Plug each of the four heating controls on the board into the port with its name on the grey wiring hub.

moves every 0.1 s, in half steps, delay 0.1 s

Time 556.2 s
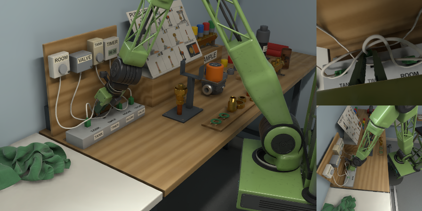C525 R446671604452581534558500581019e531518575

R526494481
R530496479
R525498482
R518502487
R508506494
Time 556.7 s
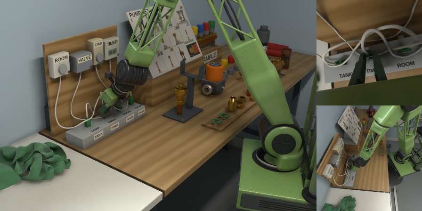C525 R452670599452581534558500581019e534516572

R502510499
R500514500
R501516497
R500522496
R500528496
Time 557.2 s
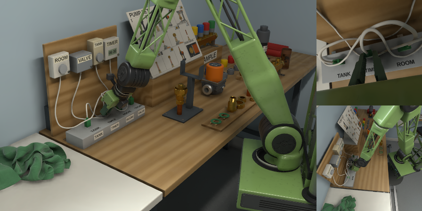C525 R453671600451579536558500581019e533517572

R500536496
R498542496
R497540499
R492532502
hold
